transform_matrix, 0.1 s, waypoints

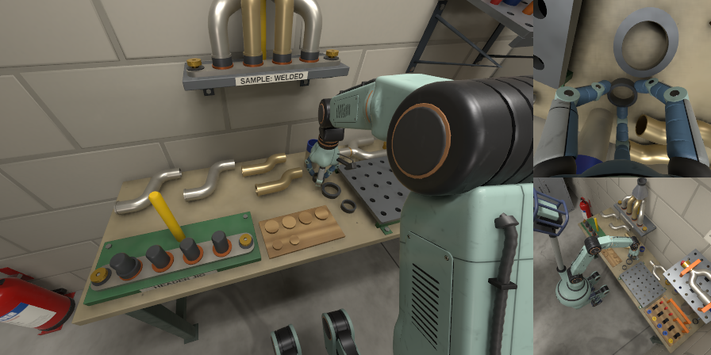R 536 -114 776, 7 -6 -100, 0 100 -6, 38, tips 0 -26 146, 24 14 145, -23 14 146. Base. Head -14 45. Camera 103 190 1259, 69 -18 -70, -25 -97 0
matrix: -0.998 0.001 0.066 0.536 -0.003 0.998 -0.055 -0.114 -0.066 -0.055 -0.996 0.776; gripper: 0.038; thumb: 0.000 -0.026 0.146; index: 0.024 0.014 0.145; middle: -0.023 0.014 0.146
base: 0.000 0.000 0.000
head: -0.251 0.779

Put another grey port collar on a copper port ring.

matrix: -0.998 0.006 0.067 0.536 0.002 0.998 -0.059 -0.115 -0.067 -0.059 -0.996 0.775; gripper: 0.024; thumb: 0.000 -0.010 0.140; index: 0.005 0.003 0.138; middle: -0.004 0.002 0.137
